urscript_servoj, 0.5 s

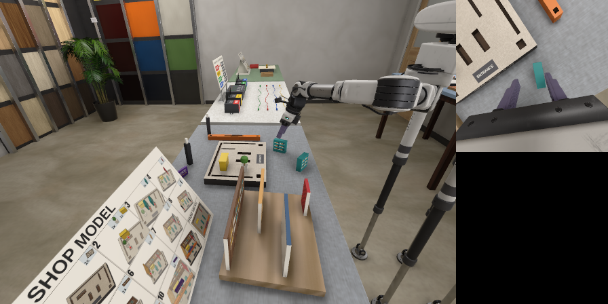R joints -55 104 94 120 95 66 -47, 726 -63 110, 31 -11 -94, -36 -93 -1, 52. Torso joints 669. Base. Camera 811 899 549, 16 -86 -49, -99 -16 -5
servoj([-0.9578, 1.8088, 1.6493, 2.1026, 1.6594, 1.1507, -0.8264])
rq_move(135)
set_torso([0.669])
set_base([0.000, 0.000, 0.0000])

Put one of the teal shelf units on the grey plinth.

servoj([-0.9440, 1.7836, 1.6898, 2.1395, 1.7098, 1.1274, -0.8585])
